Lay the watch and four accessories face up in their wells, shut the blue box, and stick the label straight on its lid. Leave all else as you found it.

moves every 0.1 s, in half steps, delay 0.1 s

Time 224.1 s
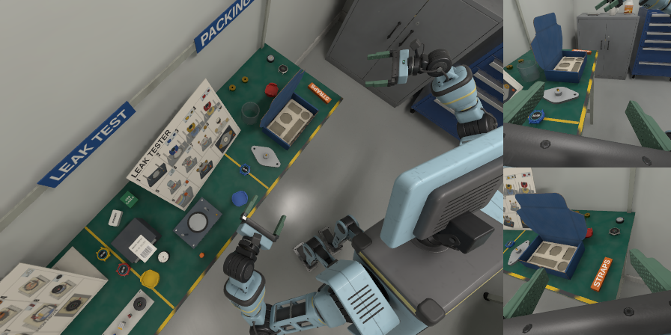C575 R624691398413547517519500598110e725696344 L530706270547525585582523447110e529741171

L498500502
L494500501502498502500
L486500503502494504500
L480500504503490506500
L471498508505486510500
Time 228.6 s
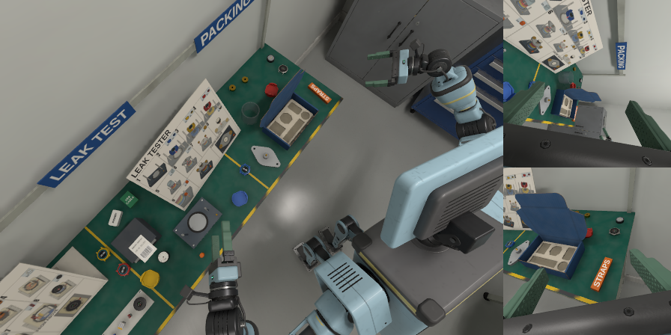C575 R624691398413547517519500598110e725697344 L489670249485533593531412536110e525701146

L441530459459482537500
L443522457459482535500
L448516453461482531500
L450508452464482527500e496482502
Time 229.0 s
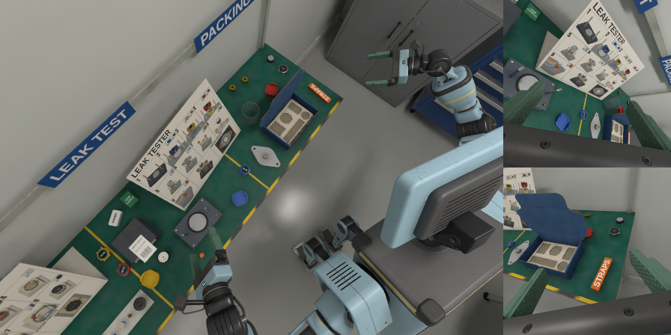C575 R624691398413547517519500598110e725697344 L476677240461553575546440566110e523698147

L454504450466482523500e496484502
L460500452470482522500e496488504
L464496455472484520500e496490504
L469494457475484516500e496488506
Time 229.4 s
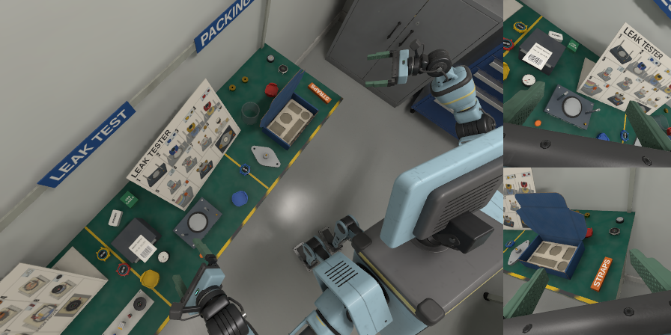C575 R624692398413547517519500598110e725697344 L466678229442561554544469584110e522695148

L475494462479484512500e496490504
L479492466481488510500
L483492468483490509500
L486492475487490509500
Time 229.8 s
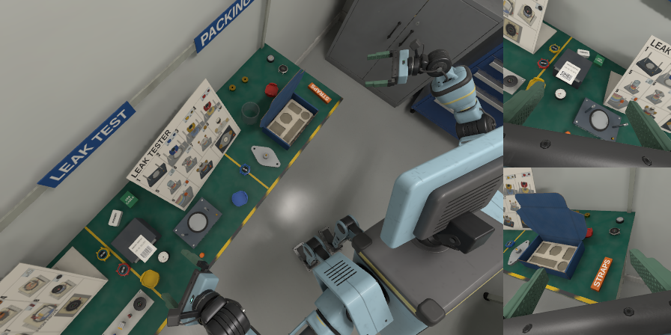C575 R624692398413547517519500598110e725697344 L460677220431563536537488592110e522693149

L490494479489490507500
L493496483492494503500
L495496490494496503500
L497498494
